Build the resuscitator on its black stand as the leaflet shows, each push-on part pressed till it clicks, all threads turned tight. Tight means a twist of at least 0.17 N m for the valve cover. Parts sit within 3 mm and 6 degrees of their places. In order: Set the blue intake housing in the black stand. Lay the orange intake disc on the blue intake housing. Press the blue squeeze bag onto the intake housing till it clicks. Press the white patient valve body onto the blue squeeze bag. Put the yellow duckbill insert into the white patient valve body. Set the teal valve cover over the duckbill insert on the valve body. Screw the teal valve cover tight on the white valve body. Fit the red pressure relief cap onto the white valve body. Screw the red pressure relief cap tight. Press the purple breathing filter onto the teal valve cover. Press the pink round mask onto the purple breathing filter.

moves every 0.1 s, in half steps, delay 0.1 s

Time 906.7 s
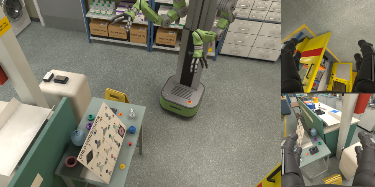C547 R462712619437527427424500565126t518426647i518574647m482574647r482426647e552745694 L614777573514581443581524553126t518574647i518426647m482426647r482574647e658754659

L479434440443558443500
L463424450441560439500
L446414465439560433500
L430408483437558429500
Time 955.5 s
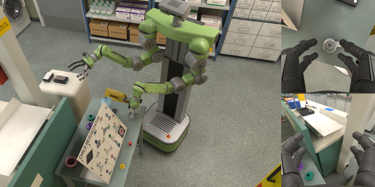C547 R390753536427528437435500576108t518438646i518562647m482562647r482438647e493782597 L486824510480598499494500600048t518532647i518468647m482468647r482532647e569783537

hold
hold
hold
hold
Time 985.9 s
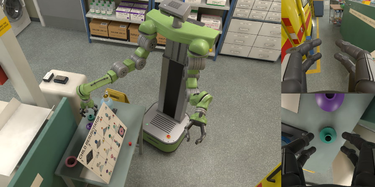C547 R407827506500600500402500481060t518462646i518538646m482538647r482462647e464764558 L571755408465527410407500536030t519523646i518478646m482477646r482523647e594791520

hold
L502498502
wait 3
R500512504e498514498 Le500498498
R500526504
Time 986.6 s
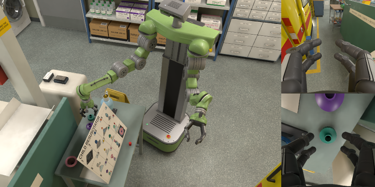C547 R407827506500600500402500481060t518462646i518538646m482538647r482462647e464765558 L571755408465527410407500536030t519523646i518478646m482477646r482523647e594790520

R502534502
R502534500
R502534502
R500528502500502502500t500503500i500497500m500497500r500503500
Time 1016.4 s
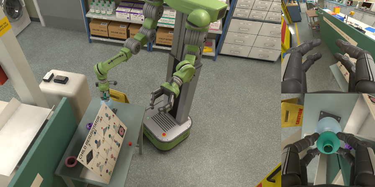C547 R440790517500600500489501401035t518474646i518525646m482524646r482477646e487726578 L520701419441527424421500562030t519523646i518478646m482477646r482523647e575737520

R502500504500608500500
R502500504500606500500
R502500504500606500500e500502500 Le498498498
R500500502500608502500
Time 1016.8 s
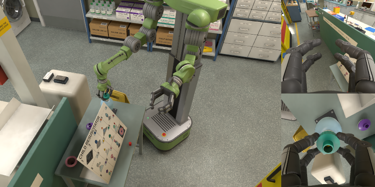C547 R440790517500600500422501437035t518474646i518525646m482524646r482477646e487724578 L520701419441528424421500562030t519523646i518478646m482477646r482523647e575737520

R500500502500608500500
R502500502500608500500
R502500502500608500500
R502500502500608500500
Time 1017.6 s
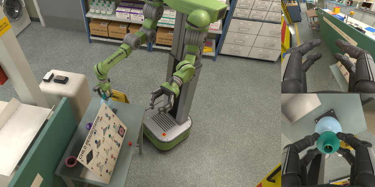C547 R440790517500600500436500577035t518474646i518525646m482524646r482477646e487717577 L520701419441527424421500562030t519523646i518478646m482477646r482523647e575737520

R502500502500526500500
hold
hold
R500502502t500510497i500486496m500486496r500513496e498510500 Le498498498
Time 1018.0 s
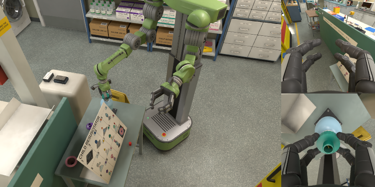C547 R440790517500600500445500583035t518474646i518525646m482524646r482477646e487717577 L520701419441527424421500562030t519523646i518478646m482477646r482523647e575737520

R500504502t500503499i500495499m500495499r500504499e498512500
Rt500499500i500501500m500501500r500499500e498508500
Rt500499500i500501500m500501500r500499500
Rt500498500i500502500m500502500r500498500
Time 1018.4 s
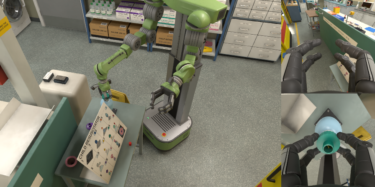C547 R440790517500600500445500584039t518473646i518527646m482526646r482476646e487719577 L521701419441527424421500562030t519523646i518478646m482477646r482523647e575737520

R500502504500500500500t500498500i500502500m500502500r500498500
Rt500494500i500505500m500506500r500492500
Ri500507500m500508500r500490500
R502498502i500505500m500506500r500492500
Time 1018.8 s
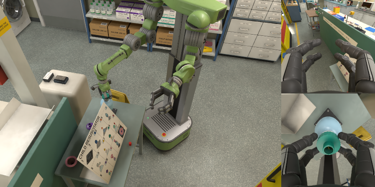C547 R440791517500600500445500584048t518468646i518531646m482531646r482470646e487719577 L520701419441528424421500562030t519523646i518478646m482477646r482523647e575737520

Rm500503500r500496500
hold
hold
R500480504
R500460504
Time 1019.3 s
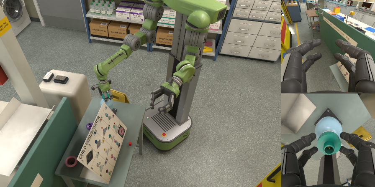C547 R440791517500600500445500584052t518467646i518534646m482534646r482466646e487718577 L520701419441527424421500562030t519523646i518478646m482477646r482523647e575737520

R500448502
R504444502498500502500t500502500i500498500m500498500r500502500
R512440500492494510500t500504500i500495500m500495500r500505500
R526446496488488520500t500504500
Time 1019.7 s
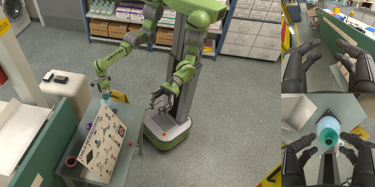C547 R440780516498600499445500583050t518467646i518533646m482533646r482467646e490714580 L520701419441528424421500562030t519523646i518478646m482477646r482523647e575737520

R546458475484484524500t500504500i500496500m500496500r500504500
R563472449480482526500t500504500i500496500m500496500r500504500
R567482431478482526500t500502500i500496500m500496500r500504500
R565484425478482526500t500507499i500489498m500490498r500510498
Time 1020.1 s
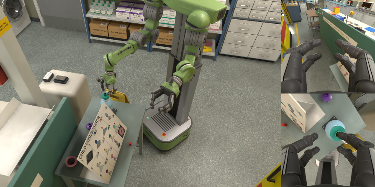C547 R450772508482597484435500576040t518472646i518528646m482528646r482472646e502719585 L521700419441527424421500562030t519523646i518478646m482477646r482523647e575737520

R561484421478484524500t500501500i500499500m500499500r500501500
R561484421476484524500t500506499i500493499m500493499r500507499
R559484423476482524500t500498501i500504501m500503501r500497501
R559484423474482522500i500503501
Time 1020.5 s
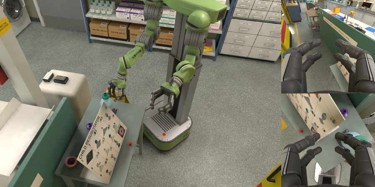C547 R463768490468588466426500568030t518477646i518522646m482523646r482477646e510724584 L520701419441528424421500562030t519523646i518478646m482477646r482523647e575737520

R559482419472482522500
R557484417472482520500
R555484415472482520500
R551486415472484518500
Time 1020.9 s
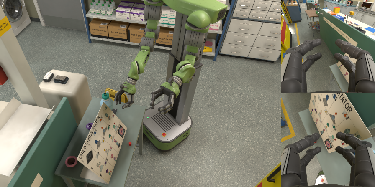C547 R475764472461574445418500558036t518474647i518526647m482525646r482475646e515728581 L521701419441527424421500562030t519523646i518478646m482477646r482523647e575737520

R545490419474484516500
R535496428474486514500
R523514448478488512500
R510530470484490510500
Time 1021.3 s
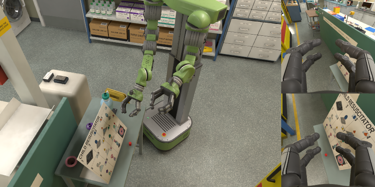C547 R484763454461558429413500549036t518474647i518526647m482526646r482474646e518732576 L520701419441528424421500562030t519523646i518478646m482477646r482523647e575737520

R502524488490494506500
hold
hold
hold
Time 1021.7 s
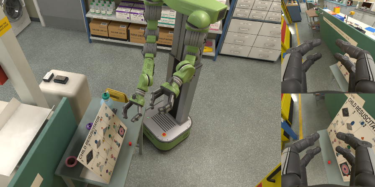C547 R485766451461553424411499545036t518474647i518526647m482526646r482474646e518734576 L520701419441527424421500562030t519523646i518478646m482477646r482523647e575737520

hold
hold
R500502502 L500500504
R500508502e498510498 L500508504e500510498
R500518504e498522500 L500518504e500520498
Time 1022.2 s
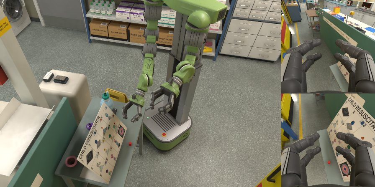C547 R485767451461553424411500545036t518474647i518526647m482526646r482474646e518735576 L520702419441527424421500562030t519523646i518478646m482477646r482523647e575737520

R500528504e498532500 L500528504e500532498
R500538502e498538500 L500536504e500540498
R500548502e500544498 L500548504e500546502
R500552502e500546500 L502552502e502548504
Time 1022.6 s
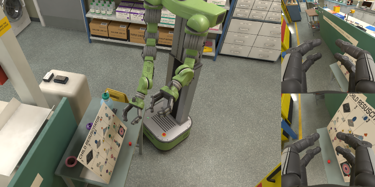C547 R485776451461553424411500545036t518474647i518526647m482526646r482474646e518743576 L520710419441528424421500562030t519523646i518478646m482477646r482523647e575746520

R500548504e500546500 L502548504e500548502
R502542504e500546500 L500542504e500546498
R502542504e500546500 L500544504e500546498
R500544504e498544498 L500544504e500546498
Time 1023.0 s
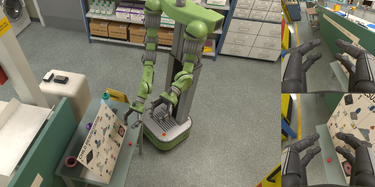C547 R485786451461553424411500545036t518474647i518526647m482526646r482474646e518753576 L520721419441527424421500562030t519523646i518478646m482477646r482523647e575756520

R500544502e498544498 L500544504e500546498
R500542502e498544498 L500542504e500544498
R500542502e500544500 L502542502e500544498
R500542504e498544500 L502542504e500544498
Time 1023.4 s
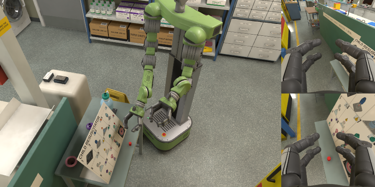C547 R485796451461553424411500545036t518474647i518526647m482526646r482474646e518762576 L520730419441527424421500562030t519523646i518478646m482477646r482523647e575765520

R500542504e500544500 L500542504e500544498
R500540504e500544500 L500540504e500542498
R500538502e500542498 L500538502e500542498
R502540502e500542498 L500540504e500542498
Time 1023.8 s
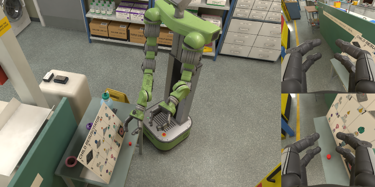C547 R485805451461553424411500545036t518474647i518526647m482526646r482474646e518772576 L520740419441527424421500562030t519523646i518478646m482477646r482523647e575775520

R502540502e500542498 L500540504e500542498
R500540502e498542500 L502540504e500542498
R500540502e498542500 L502540502e500542498
R500538504e498540500 L500538502e500540498
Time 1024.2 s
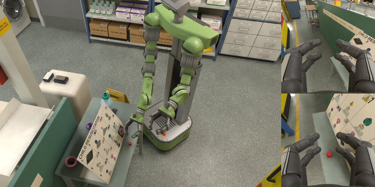C547 R485815451461553424411500545036t518474647i518526647m482526646r482474646e518781576 L521749419441527424421500562030t519523646i518478646m482477646r482523647e575784520

R500530504e500536500 L500530504e498536496
R500520502e500530498 L500520504e498530494
R502510502 L500510504
R502502502
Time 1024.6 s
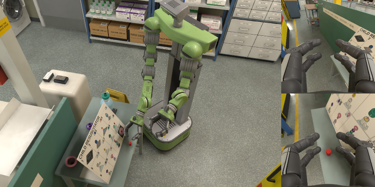C547 R485820451461553424411500545036t518474647i518526647m482526646r482474646e518787576 L520754419441528424421500562030t519523646i518478646m482477646r482523647e575790520

hold
hold
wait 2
R498498502
R498498504498498498500
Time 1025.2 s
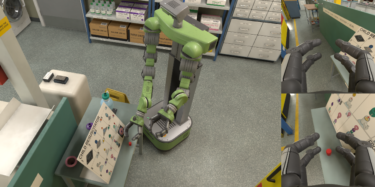C547 R485820451461553424411500545036t518474647i518526647m482526646r482474646e518787576 L520754419441528424421500562030t519523646i518478646m482477646r482523647e575790520

hold
hold
hold
hold
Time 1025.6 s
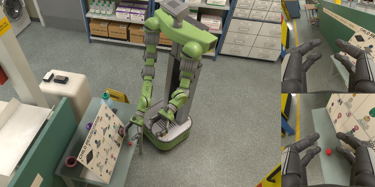C547 R485820451462552424411501545036t518474647i518526647m482526646r482474646e518787576 L520754419441527424421500562030t519523646i518478646m482477646r482523647e575790520

R498516500
R496532496500502502500
R496542494
R496540494t500503500i500497500m500498500r500502500
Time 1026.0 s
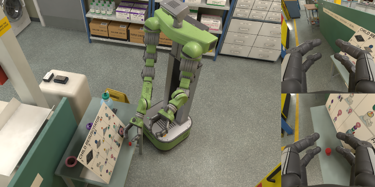C547 R484825450461552424411500545036t518474647i518526647m482526646r482474646e517789575 L520754419441528424421500562030t519523646i518478646m482477646r482523647e575790520

R496540496500500500500t500505500i500495500m500496500r500504500
R496532496t500505500i500495500
R498524498t500505500i500495500m500496500r500504500
R500514498t500505500i500495500m500496500r500504500
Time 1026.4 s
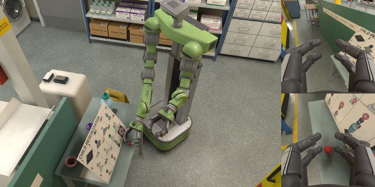C547 R483833449461552424411500546026t518480647i518521647m482522646r482478646e517790573 L520754419441528424421500562030t519523646i518478646m482477646r482523647e575790520

R500508502t500505500i500495500m500496500r500504500
R500502502t500505500i500495500m500496500r500504500
Rt500505500i500495500m500496500r500504500
Rt500505500i500495500m500496500r500504500
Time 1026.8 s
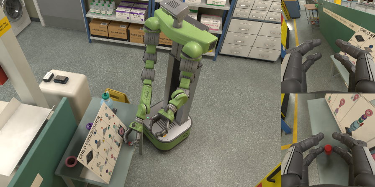C547 R483834449461552424411500546014t518486647i518515647m482517646r482483646e517791572 L520754419441527424421500562030t519523646i518478646m482477646r482523647e575790520

Rt500505500i500495500m500496500r500504500
Rt500505500i500495500m500501500r500499500
Rt500505500i500495500m500501500r500499500
Rt500505500i500495500
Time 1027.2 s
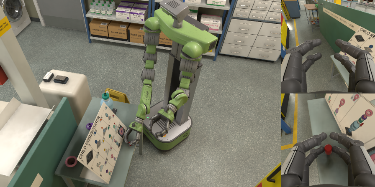C547 R483834449461552424411500545002t518492647i518510647m482517647r482483647e517791572 L520754419441528424421500562030t519523646i518478646m482477646r482523647e575790520

Rt500504500i500495500
R500496502t500502499i500497499m500496499r500504499
R500486502t500506497i500491496m500490497r500510497
R500472502t500502499i500496499m500495500r500505500
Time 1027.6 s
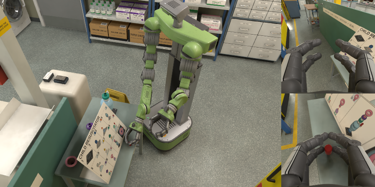C547 R483833448461552424411500545000t518494647i518507647m482516646r482484646e517790572 L520754419441528424421500562030t519523646i518478646m482477646r482523647e575790520

R500450502t500503499i500495498m500497499r500503499
R500436502t500504498i500494497m500496498r500504498
R500454504i500494497r500504498
Rt500504498
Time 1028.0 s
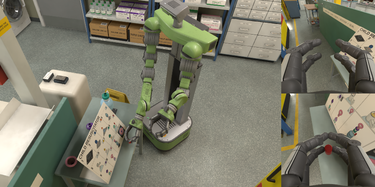C547 R483823449461552424411500545000t518495646i518507647m482516646r482484646e517787573 L520754419440527424421500562030t519523646i518478646m482477646r482523647e575790520

R500496502i500494498
Ri500495498m500496499
hold
hold
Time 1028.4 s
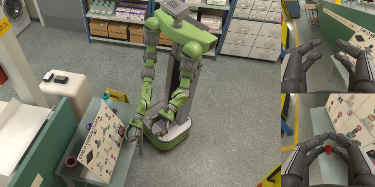C547 R483823448461552424411500545000t518495646i518507647m482516646r482484646e517787573 L520754419441528424421500562030t519523646i518478646m482477646r482523647e575790520

R488480518t500503499
R476460536500502500500
R469444556500504500500
R471434568500504500500
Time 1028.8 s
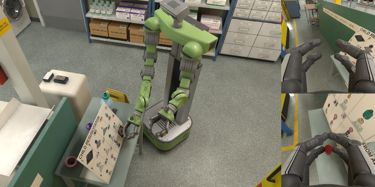C547 R479816455460552425412500547000t518494647i518507647m482516646r482484646e516787579 L520754419440527425421500562030t519523646i518478646m482477646r482523647e575790520

R471430578500504500500t500503498
R473430586500506500500
R471432590500506500500i500496498
R471436592500506500500e501512558 Le500498500
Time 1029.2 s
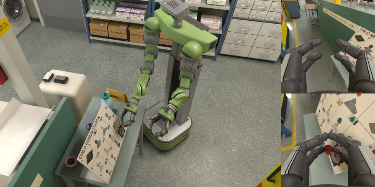C547 R473802472458552426413500549000t518494646i518507647m482516646r482484646e516787592 L520754419440527425421500562030t519523646i518478646m482477646r482523647e575790520

R471440594500506500500t500503499
R471444598500506500500
R471444598500506500500
R469450600500506500500
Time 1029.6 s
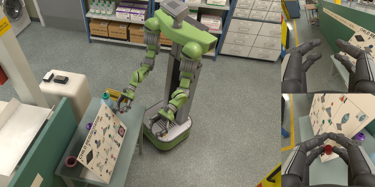C547 R466790492455552427415501552000t518494646i518507646m482516646r482484646e517788605 L520754419440528425421500562030t519523646i518478646m482477646r482523647e575790520

R465452600500508500500
R461456599t500502498
R455458597500506500500
R451462595502508500500
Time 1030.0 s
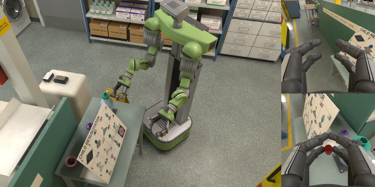C547 R458780513453551428417501556000t518494646i518507646m482516646r482484646e519789615 L520754419440527425421500562030t519523646i518478646m482477646r482523647e575790520

R445468585
R441476573500506500500t500503499
R441490553
R448506535500504500500
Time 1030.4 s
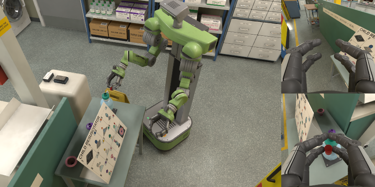C547 R446775528450552430419501559000t518494646i518507646m482516646r482484646e518789617 L520754419440527424421500562030t519523646i518478646m482477646r482523647e575790520

R464522516
R480528502
R492518500500502502500
R500506502
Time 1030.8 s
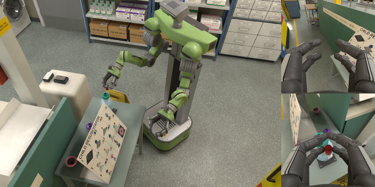C547 R440780529449552431420501560000t518494646i518507646m482516646r482484646e517791617 L520754419441528424421500562030t519523646i518478646m482477646r482523647e575790520

Re472548474
Rt500502499
hold
R500504500
R500512500502500500500
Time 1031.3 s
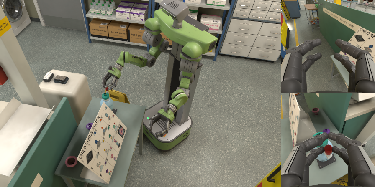C547 R440780529449551431420500560000t518494646i518507646m482516646r482484646e517791618 L520754419441527424421500562030t519523646i518478646m482477646r482523647e575790520

R500516502e498514498 Le500498500
R500516502
R500512502
R502510502
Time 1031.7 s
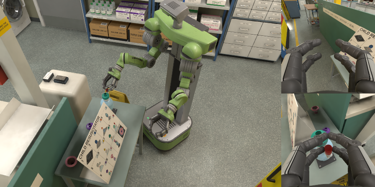C547 R440783529449552432420500560000t518494646i518507646m482516646r482484646e517793618 L520754419441527424421500562030t519523646i518478646m482477646r482523647e575789520

R502510504
R500510502
R500510502
R502510502
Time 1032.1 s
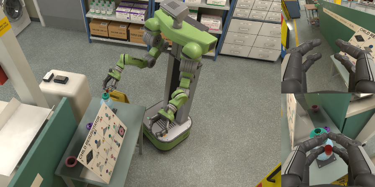C547 R440786529449552432420500560000t518494646i518507646m482516646r482484646e518794618 L520754419441527424421500562030t519523646i518478646m482477646r482523647e575789520

R502508502
L502498502
hold
Re488520488
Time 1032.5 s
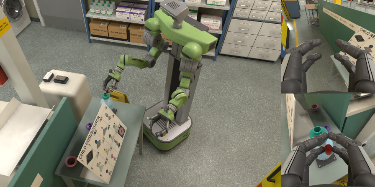C547 R440787529449552432420500560000t518494646i518507646m482516646r482485646e519794619 L520754419441527424421500562030t519523646i518478646m482477646r482523647e575789520

Re488520488
hold
hold
hold
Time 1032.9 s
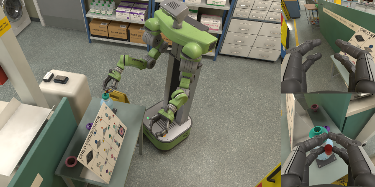C547 R440787529449552432420500560000t518494646i518507646m482516646r482485646e518796618 L520754419441527424421500562030t519523646i518478646m482477646r482523647e575789520

Rt500500499i500499499m500497499r500502499
R500504502t500492501i500507501m500501500r500498500
Rt500484501i500516501m500505501r500494501
Rt500484501i500517501m500506501r500493501
Ri500512500m500506500
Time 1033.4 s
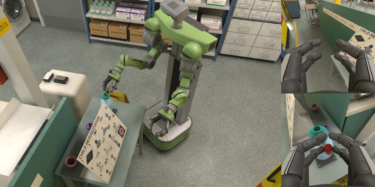C547 R440788529449552432420500560016t518483647i518515647m482518647r482482646e518797618 L520754419441528424421500562030t519523646i518478646m482477646r482523647e575789520

Rt500496500m500503500r500497500
R502496502t500503500i500496500m500495500r500504500
R502482504t500505500i500495500m500495500r500506500
R502468504m500494500
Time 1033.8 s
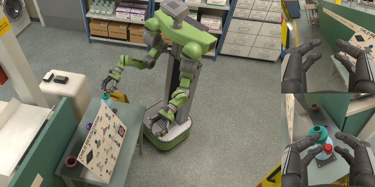C547 R440787529449552432420500560028t518478647i518522647m482520647r482479647e518796618 L520754419441527424421500562030t519523646i518478646m482477646r482523647e575789520

R500468504t500505500i500494500m500494500r500506500
R500476502t500505500i500494500m500494500r500506500
R500484502t500505500m500494500r500506500
Rt500505500i500494500m500494500r500506500
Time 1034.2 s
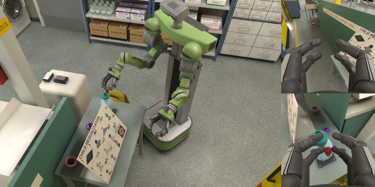C547 R440781529449552432420500560015t518484647i518515647m482513647r482486647e516794616 L520754419441527424421500562030t519523646i518478646m482477646r482523647e575789520

Rt500505500i500494500m500494500r500506500
R502500502t500505500i500494500m500494500r500506500
Rt500505500i500494500m500495500r500506500
Rt500505500i500495500
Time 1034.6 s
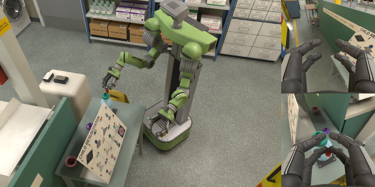C547 R440781529449552432420500560003t518490647i518509647m482507647r482493647e516794616 L520754419441527424421500562030t519523646i518478646m482477646r482523647e575789520

Ri500498499m500497499r500502499
Rt500505498i500492497m500490496r500509496
R500500502t500511495i500484492m500482491r500517491
R500504502t500504498i500492497m500491496r500509496
